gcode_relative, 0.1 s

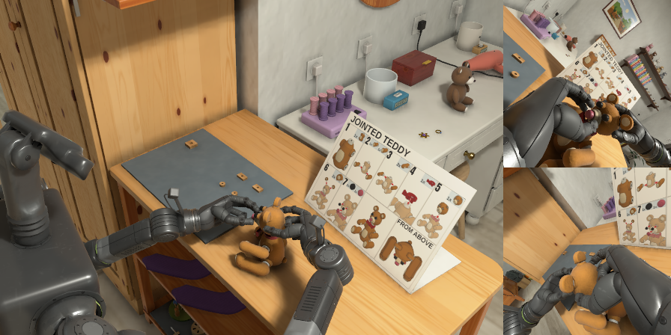R 543 22 148, -52 81 -27, 84 54 0, 34, tips 14 19 123, 14 91 124, 6 45 63, -10 43 56, -22 41 51. L 515 79 134, 58 -82 0, -82 -58 -1, 23, tips 15 -28 124, 24 -65 125, 6 -66 125, -10 -41 61, -21 -40 55. Base. Camera 27 -764 1028, 40 69 -61, 86 -51 -1

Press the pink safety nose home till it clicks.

T1 G91 G1 X0.0 Y0.0 Z0.0 A0.0 B0.0 C0.0 S18.7
T2 G91 G1 X-1.0 Y2.0 Z-0.1 A-0.1 B-0.3 C-0.8 S23.8
T2 M100 (little) -0.6 -0.7 1.2
